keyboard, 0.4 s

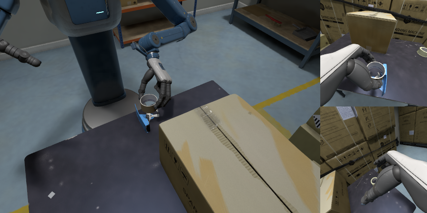R -390 313 388, 73 59 -35, -40 -4 -91, 136, tips 21 -15 175, 30 148 177, 6 149 178, -18 150 173, -40 147 146. L -59 662 643, -37 77 -52, -81 1 59, 74, tips 22 -19 177, 33 -114 178, 9 -114 178, -14 -61 79, -31 -60 72. Camera 1521, -1 74 67, 100 1 0

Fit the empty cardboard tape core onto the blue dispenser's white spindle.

L> d3 f9 s3 e1 x16 thumb 0 -16 -4 index 0 7 -1 middle 0 7 -1 ring 0 0 1
